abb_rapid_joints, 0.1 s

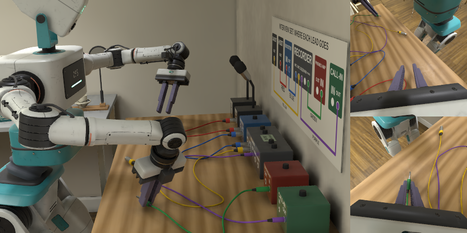R joints 88 59 -97 85 -61 91 -110, 411 -291 27, -35 38 -85, 73 68 0, 12. L joints 71 76 -65 94 -56 97 -88, 377 317 113, -21 -58 -79, -94 34 0, 29. Torso joints 282. Base. Camera 652 -1472 598, -12 95 -27, 99 12 -4
T_ROB_R: MoveAbsJ [87.8,59.3,-97.4,84.5,-60.5,90.8,-109.8], vmax, fine, tool0;
T_ROB_R: g_MoveTo 12.3;
T_ROB_L: MoveAbsJ [71.1,75.8,-65.4,94.5,-55.7,96.9,-87.8], vmax, fine, tool0;
T_ROB_L: g_MoveTo 28.7;
Set_torso [281.8];
Set_base [0.0,0.0,0.0];

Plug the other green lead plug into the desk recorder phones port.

T_ROB_R: MoveAbsJ [90.5,58.7,-95.5,84.8,-58.7,91.6,-102.6], vmax, fine, tool0;
T_ROB_R: g_MoveTo 0.0;
Set_base [0.1,0.0,0.0];
